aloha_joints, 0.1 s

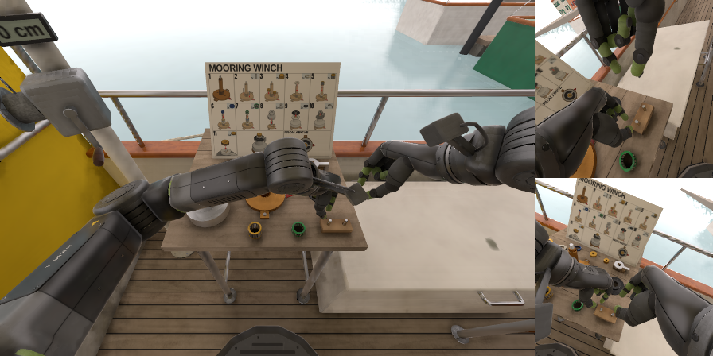R joints 115 75 -85 137 -99 68 -107, 408 -196 172, 0 34 -94, 100 1 0, 9, tips 15 28 124, 16 61 125, 6 43 74, -10 40 66, -21 39 59. L joints 78 9 -69 107 52 -79 55, 420 -143 69, -14 -17 -98, -78 63 1, 4, tips 16 -32 123, 16 -58 124, 6 -44 73, -10 -40 65, -21 -39 59. Torso joints 189. Base. Head 0 38. Camera 156 -2 470, 68 0 -74, 0 -100 0
[1.363, 0.149, -1.213, 1.865, 0.909, -1.387, 0.953, 0.04, 0.016, -0.032, 0.123, 0.016, -0.058, 0.124, 0.006, -0.044, 0.073, -0.010, -0.040, 0.065, -0.021, -0.039, 0.059, 2.000, 1.304, -1.488, 2.392, -1.733, 1.194, -1.864, 0.09, 0.015, 0.028, 0.124, 0.016, 0.061, 0.125, 0.006, 0.043, 0.074, -0.010, 0.040, 0.066, -0.021, 0.039, 0.059, 0.189, 0.000, 0.000, 0.000, 0.002, 0.671]

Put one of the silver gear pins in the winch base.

[1.357, 0.141, -1.214, 1.848, 0.910, -1.370, 0.938, 0.07, 0.015, -0.030, 0.125, 0.015, -0.063, 0.125, 0.006, -0.044, 0.074, -0.010, -0.040, 0.066, -0.021, -0.039, 0.060, 2.001, 1.303, -1.488, 2.392, -1.733, 1.195, -1.863, 0.09, 0.015, 0.029, 0.124, 0.015, 0.064, 0.125, 0.006, 0.044, 0.074, -0.010, 0.040, 0.066, -0.021, 0.039, 0.060, 0.189, 0.000, 0.000, 0.000, 0.005, 0.672]
